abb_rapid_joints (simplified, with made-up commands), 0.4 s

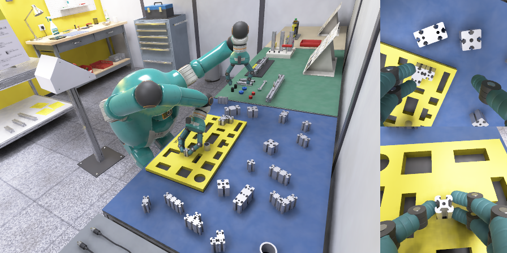R joints 152 34 -106 108 -73 108 82, 439 -111 43, 15 -72 -68, -97 -23 2, 15, tips 0 -16 145, 12 16 147, -12 16 146. L joints 156 93 -83 110 -57 111 88, 422 286 210, -1 0 -100, 84 54 -1, 67, tips 0 43 145, 12 -41 147, -12 -41 147. Torso joints 259. Base. Camera 1031 -585 655, -64 55 -55, 70 71 -11
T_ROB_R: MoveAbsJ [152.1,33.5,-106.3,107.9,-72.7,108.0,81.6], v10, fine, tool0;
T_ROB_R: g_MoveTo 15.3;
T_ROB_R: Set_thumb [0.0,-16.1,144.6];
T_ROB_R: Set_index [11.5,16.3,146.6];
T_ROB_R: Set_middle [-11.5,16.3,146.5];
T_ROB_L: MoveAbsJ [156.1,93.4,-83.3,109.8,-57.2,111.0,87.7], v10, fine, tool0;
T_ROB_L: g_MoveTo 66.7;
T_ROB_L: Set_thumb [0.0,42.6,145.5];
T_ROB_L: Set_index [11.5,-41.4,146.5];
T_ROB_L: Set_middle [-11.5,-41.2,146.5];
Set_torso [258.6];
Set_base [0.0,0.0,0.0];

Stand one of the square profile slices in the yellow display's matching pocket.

T_ROB_R: MoveAbsJ [152.4,33.7,-106.1,107.9,-72.5,108.2,81.5], v10, fine, tool0;
T_ROB_R: g_MoveTo 18.2;
T_ROB_R: Set_thumb [0.0,-18.2,144.8];
T_ROB_R: Set_index [11.5,18.4,146.7];
T_ROB_R: Set_middle [-11.5,18.4,146.5];
T_ROB_L: g_MoveTo 67.1;
T_ROB_L: Set_thumb [0.0,43.3,145.4];
T_ROB_L: Set_index [11.5,-41.7,146.5];
T_ROB_L: Set_middle [-11.5,-41.8,146.5];
